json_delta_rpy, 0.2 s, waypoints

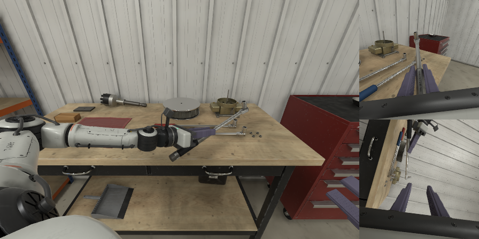R 502 -26 162, 48 86 17, -23 -6 97, 44. L 575 337 111, 95 -25 -19, -21 -95 23, 21. Camera 136 65 420, 63 63 -45, 71 -71 0

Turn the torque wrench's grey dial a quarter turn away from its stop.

{"right": {"position": {"x": -0.7, "y": -0.4, "z": 0.5}, "rotation": {"roll": -0.1, "pitch": 0.0, "yaw": -0.1}}, "left": {"position": {"x": -9.2, "y": 17.0, "z": -7.2}, "rotation": {"roll": 6.2, "pitch": 2.6, "yaw": -8.9}, "grip": 0.00}}
